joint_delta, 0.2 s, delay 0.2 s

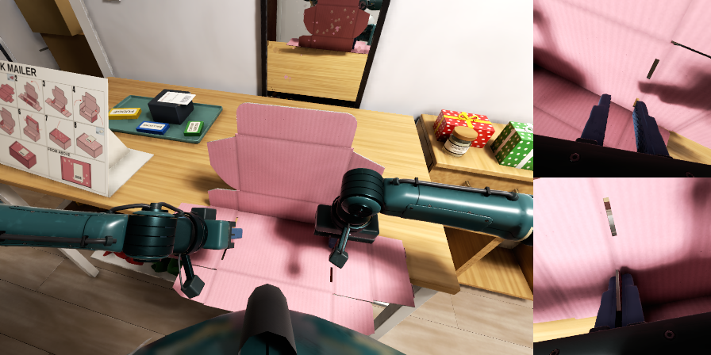R joints 64 43 -86 116 57 -84 84, 402 -152 816, 16 -2 -99, 17 98 0, 3. L joints 74 48 -106 130 28 -54 93, 403 80 853, 51 -39 -77, 25 92 -30, 28. Torso joints 381. Base. Head 0 45. Camera 108 1 1312, 71 0 -70, 0 -100 0

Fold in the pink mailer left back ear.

R489496493482491519491497 L655605360394880803201487 T501 E501500
